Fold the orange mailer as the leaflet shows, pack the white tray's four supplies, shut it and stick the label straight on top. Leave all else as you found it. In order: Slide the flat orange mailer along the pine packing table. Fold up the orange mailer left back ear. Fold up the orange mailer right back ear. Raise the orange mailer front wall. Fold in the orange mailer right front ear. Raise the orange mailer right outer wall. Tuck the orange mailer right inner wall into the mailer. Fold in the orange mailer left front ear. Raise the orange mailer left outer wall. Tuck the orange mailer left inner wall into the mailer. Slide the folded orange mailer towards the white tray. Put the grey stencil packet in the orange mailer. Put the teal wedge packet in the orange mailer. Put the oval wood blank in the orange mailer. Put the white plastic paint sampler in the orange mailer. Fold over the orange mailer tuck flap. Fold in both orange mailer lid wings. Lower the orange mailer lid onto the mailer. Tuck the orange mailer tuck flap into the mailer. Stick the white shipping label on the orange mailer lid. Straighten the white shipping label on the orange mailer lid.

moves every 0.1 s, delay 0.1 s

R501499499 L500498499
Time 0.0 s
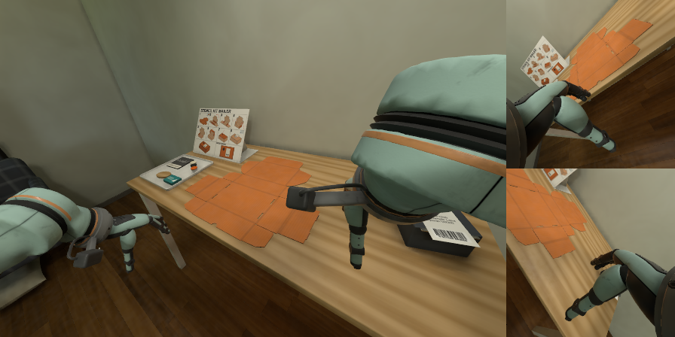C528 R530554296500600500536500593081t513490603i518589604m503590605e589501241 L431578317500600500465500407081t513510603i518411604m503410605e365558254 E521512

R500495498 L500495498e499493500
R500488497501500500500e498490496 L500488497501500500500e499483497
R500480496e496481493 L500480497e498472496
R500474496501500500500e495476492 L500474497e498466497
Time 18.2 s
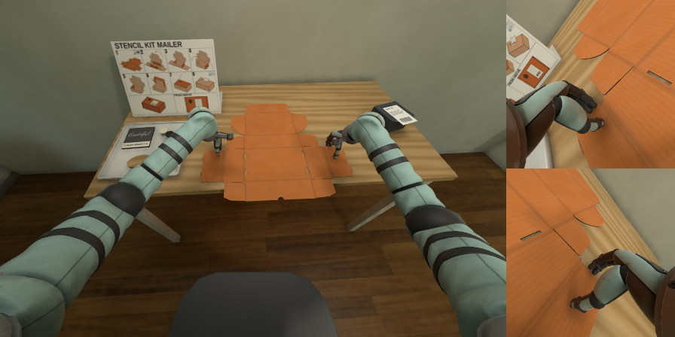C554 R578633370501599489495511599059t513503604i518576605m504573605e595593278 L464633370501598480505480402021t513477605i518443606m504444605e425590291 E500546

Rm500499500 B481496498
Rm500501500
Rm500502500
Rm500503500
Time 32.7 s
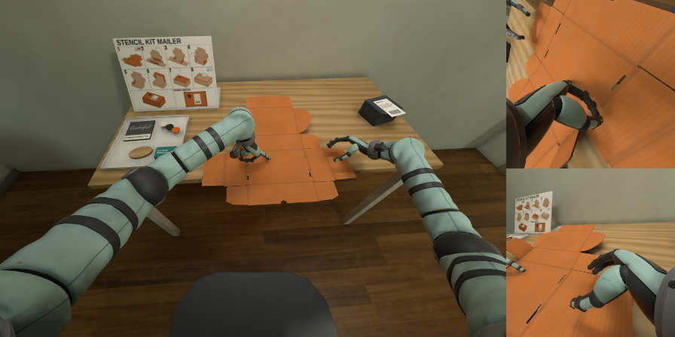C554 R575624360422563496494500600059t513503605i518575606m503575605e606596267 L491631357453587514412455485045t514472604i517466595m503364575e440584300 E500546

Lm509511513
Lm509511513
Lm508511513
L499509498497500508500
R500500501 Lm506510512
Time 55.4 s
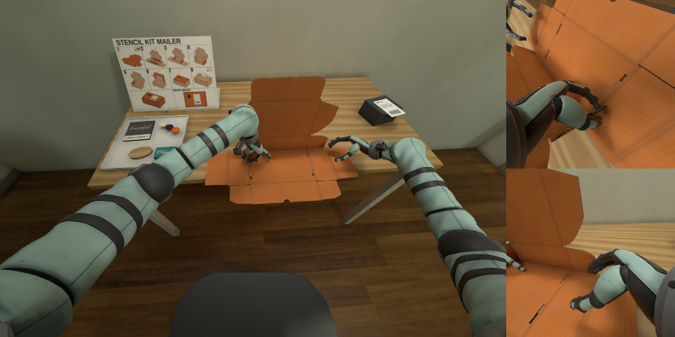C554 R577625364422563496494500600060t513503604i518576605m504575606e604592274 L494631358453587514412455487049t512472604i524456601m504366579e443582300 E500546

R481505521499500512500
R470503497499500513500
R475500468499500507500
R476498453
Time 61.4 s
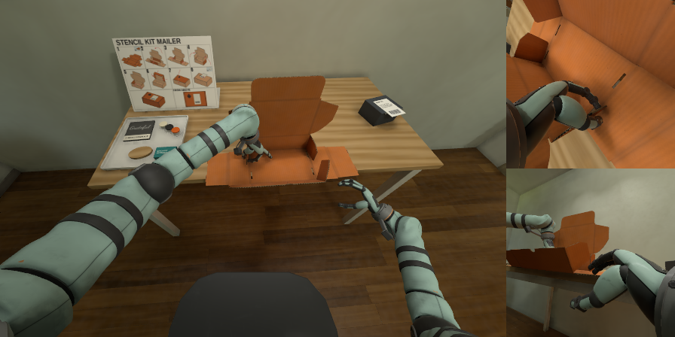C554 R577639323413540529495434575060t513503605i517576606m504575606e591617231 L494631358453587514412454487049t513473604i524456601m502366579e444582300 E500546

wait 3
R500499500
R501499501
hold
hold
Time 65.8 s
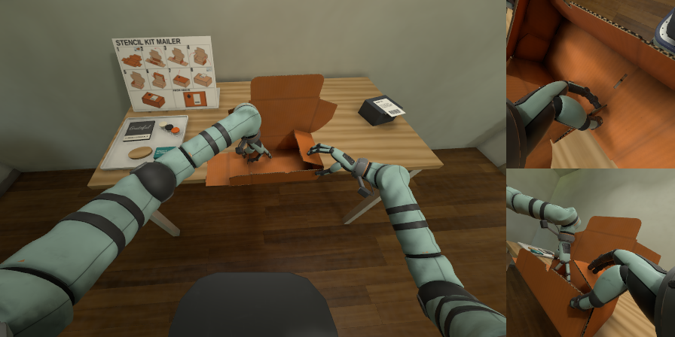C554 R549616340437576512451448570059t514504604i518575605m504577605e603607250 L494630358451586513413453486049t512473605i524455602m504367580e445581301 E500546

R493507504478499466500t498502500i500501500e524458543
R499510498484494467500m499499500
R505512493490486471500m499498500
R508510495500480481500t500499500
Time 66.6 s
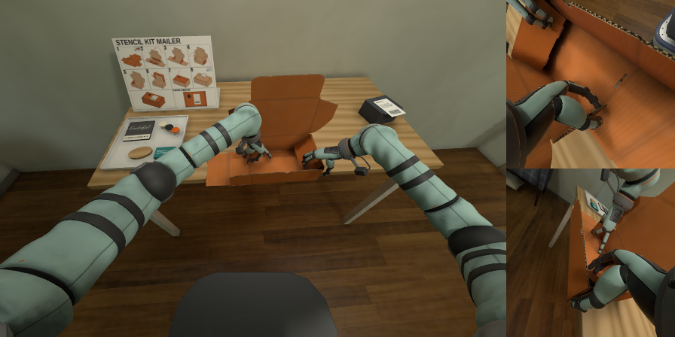C554 R554625341495600499408496538059t512504604i518576605m503576605e609590270 L494630358451586513413453486050t512473605i524455602m504367580e445581300 E500546

R504504512511475495500
R503503513511475496500m500497500
R503502513511477496500
R502500508507486497500
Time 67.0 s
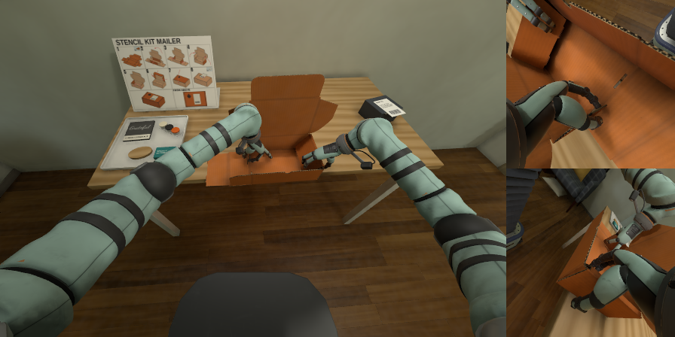C554 R556627347499599515400499500059t512504604i518576605m504575605e604589276 L494630358451586513413453486050t512473605i524455602m503367580e445581300 E500546

Rm499498500
hold
R500500500
R500501502501500500500t501504500m500499500
R500504510502499500500t501506500
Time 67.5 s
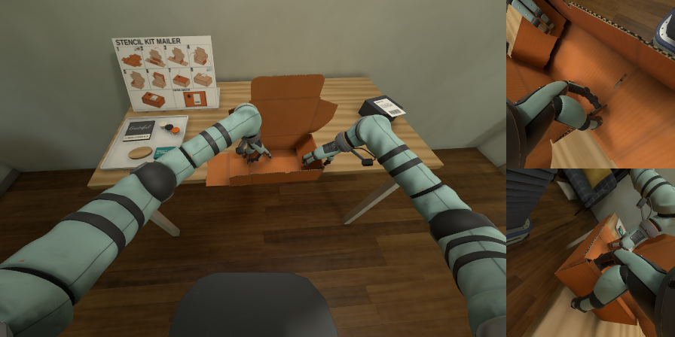C554 R556627348499599517400500496059t512504604i518576605m503575605e604589276 L494630358451586513413453486050t512473605i524455602m504367580e445581300 E500546

R499508518502498500500m501500500
R498510522503498500500t500506500
R498510520504498500500t500505500
R499507511t500505500
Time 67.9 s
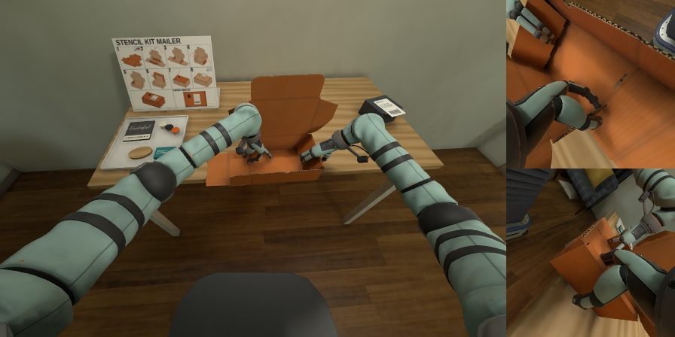C554 R556630355498598521400499493053t513510604i518576605m504575605e597590282 L494630358451586513413453486050t512473605i524455602m504367580e445581300 E500546

R500504503
R499504499t500504500
R499504499
R500502499t500503500
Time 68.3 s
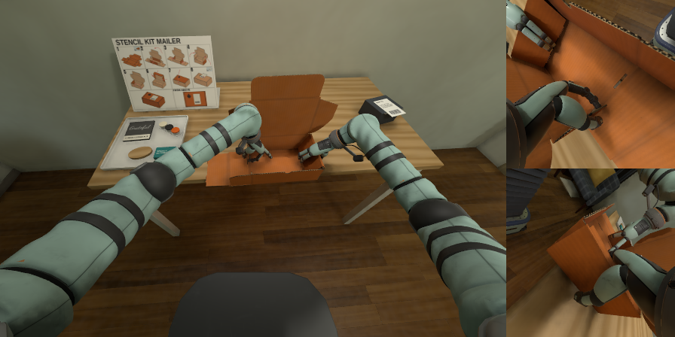C554 R555633357498598522400500492049t513515604i518576605m504575605e596590282 L494630358451586513413453486050t512473605i524455602m504367580e445581300 E500546

Rt500503500
hold
hold
R501500500t500502500
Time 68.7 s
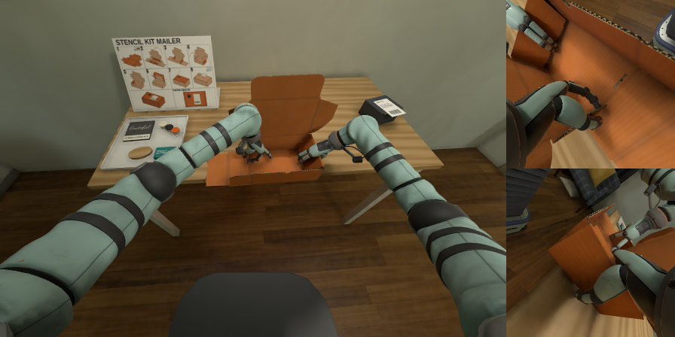C554 R555633357498598522400500492046t513518604i518576605m504576605e596590282 L494630358451586513413453486050t512473605i524455602m504367580e445581300 E500546

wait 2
Rt499502500m500499500
R501499500
hold
R501499500t500502500
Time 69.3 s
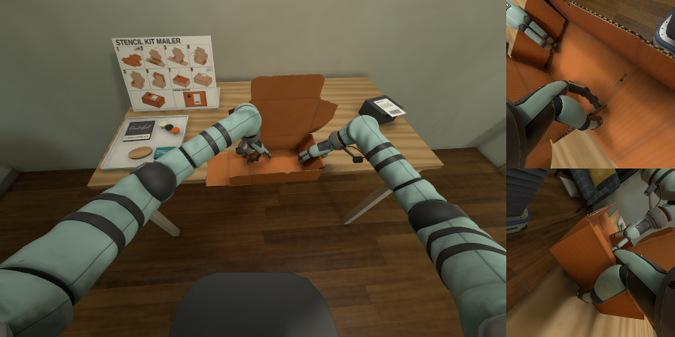C554 R556633357498598522400500492043t513521604i518576605m504576605e596590282 L494630358451586513413453486050t512473605i524455602m504367580e445581300 E500546

R501499500m500499500
hold
R501499500t500501500
R502499500t500501500m500499500
Rt500501500
Rt500501500m500499500
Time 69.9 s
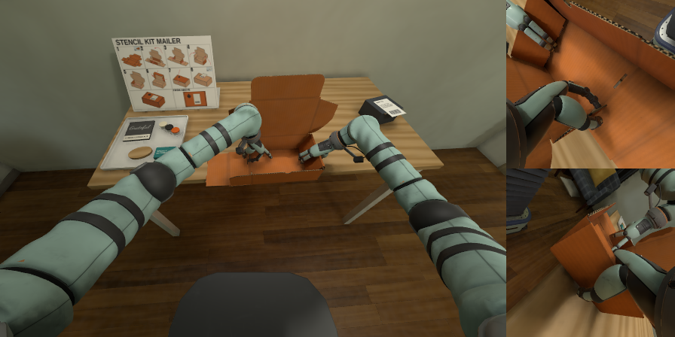C554 R556633357498598522400500492041t513523604i518577605m504577605e596590282 L495630358451586513413452486050t512473605i524455602m504367580e445581300 E500546

R501499500t500501500
R502499500t500501500m500499500
Ri500496500m500498500
Rt501509498i499490501m500495500
Rt502519493i499483499m500491499
Rt503524490i499479499m500489499
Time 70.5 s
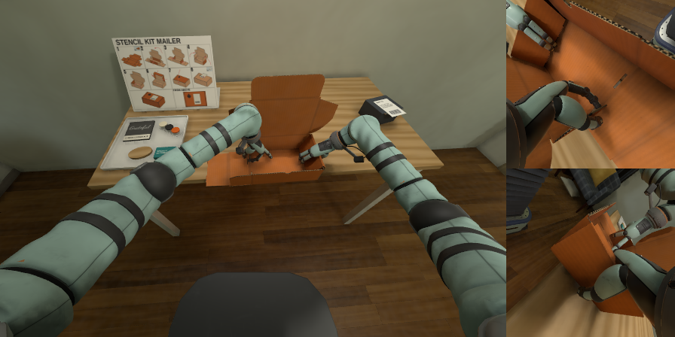C554 R556633357499598522400500492035t513527603i518574606m504575605e597590282 L495630358451586513413452486050t512473605i524455602m503367580e445581300 E500546

Rt502519491
Rt502522490i500485497m500491499
Rt502523490i500488497m500493499
R499499499t502524489i500489497m500493499
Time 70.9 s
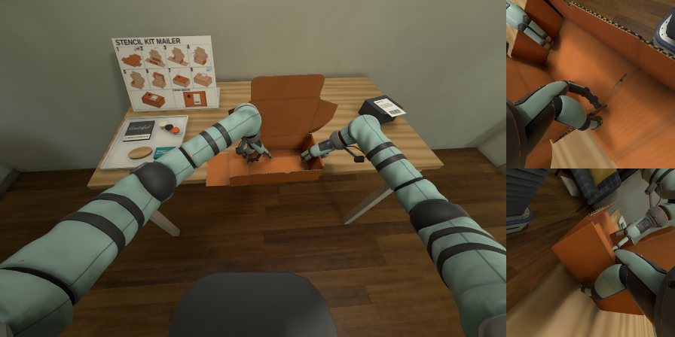C554 R557633357499598522400501493016t514533602i517559605m504564604e596590282 L494630358451586513413452486050t512473605i524455602m504367580e445581300 E500546

R498499499t503525488i500490497m500495499
Rt503525487
Rm500498500
Rt503525487i500493498m500499500
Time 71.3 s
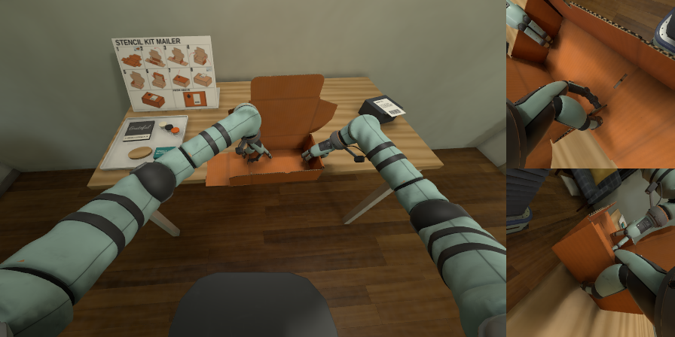C554 R557633357500598522400501493011t513534603i518557604m504558603e596590282 L494630358451586513413453486050t512473605i524455602m504367580e444581300 E500546

hold
hold
hold
R498500499
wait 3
R499498499
R500497499
R500496500m500498499
R500495500t503523488i499491498
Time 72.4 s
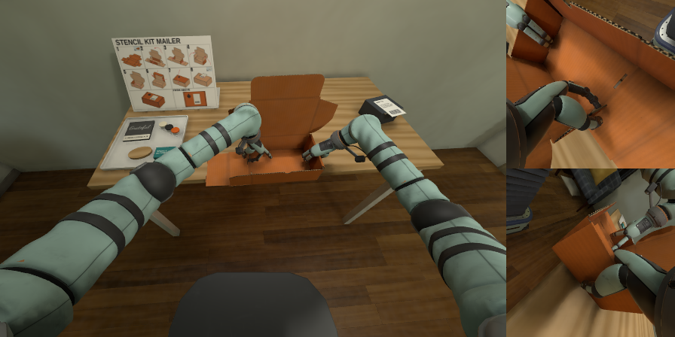C554 R557633357500598522400501493010t514535603i518558604m504559604e597590282 L494630358451586513413453486050t512473605i524455602m504367580e444581300 E500546

R501493499
R501492499t503525487i499488497m500494498
Ri500487496
Rt502523488i500486496m500493498
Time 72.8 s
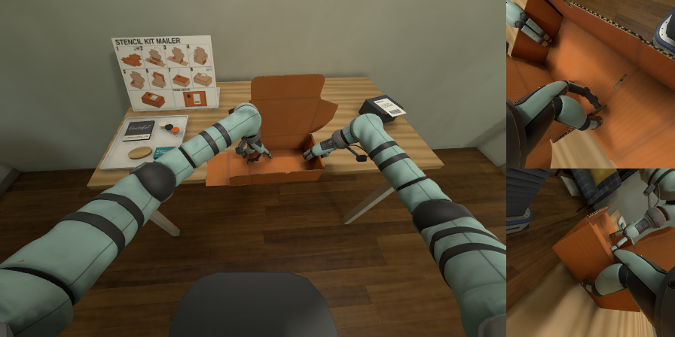C554 R558632357499598522400501492009t514537602i517559605m504559604e597589281 L494630358451586513413453486050t512473605i524455602m504367580e444581300 E500546

hold
hold
R498495500
Rt501524487m500493498
R497496499
R496496499
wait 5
R498496500
hold
hold
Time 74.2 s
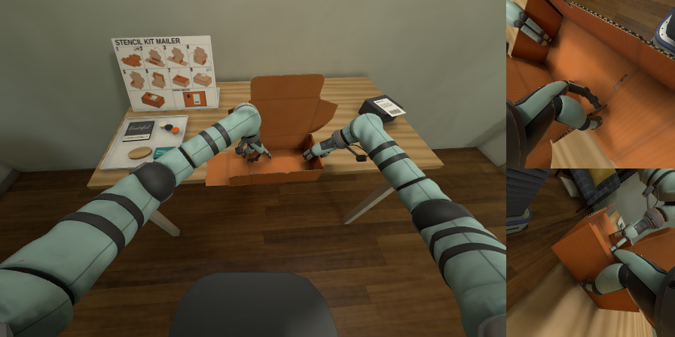C554 R557632357498598522400500492008t514537603i518558605m504558604e597589281 L494630358451586513413453486050t512473605i524455602m504367580e444581300 E500546

hold
R499496500
R500496500
R501496500
hold
R501496500
hold
R501496500
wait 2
R500498499t500512494i500493498m500496498
R498500499t500499500i500499500m500499500
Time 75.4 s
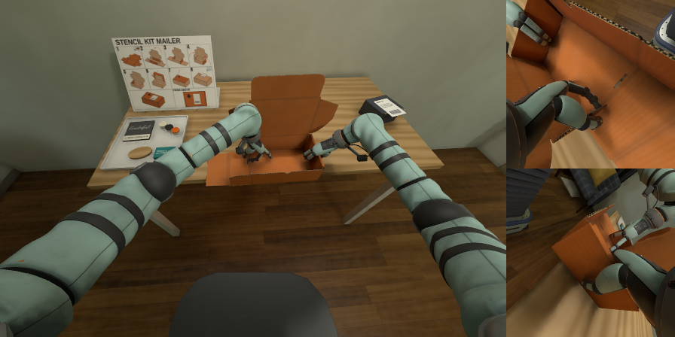C554 R558632357499598522400500492008t514538603i518559605m504559604e597589281 L494630358451586513413453486050t512473605i524455602m504367580e445581300 E500546

R497502499i500501500m500501500
R497504499t500499500i500502500m500502500
Rt500501499m500502500
Ri500501500m500501500
